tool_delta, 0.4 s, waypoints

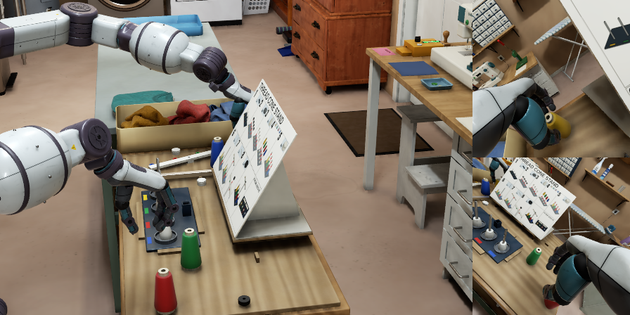R -212 786 1403, 0 100 0, 93 0 36, 35, tips 21 30 153, 34 85 155, 9 86 155. L 28 867 2103, 1 100 0, -99 1 -11, 44, tips 21 -26 153, 34 -90 155, 9 -91 154. Base. Camera 971, -1 41 91, 100 2 0

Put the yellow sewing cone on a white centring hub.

R500500500500500500499t500500500i500500500 L500500500500500500490t500494500i500506500m500505500 B500500500
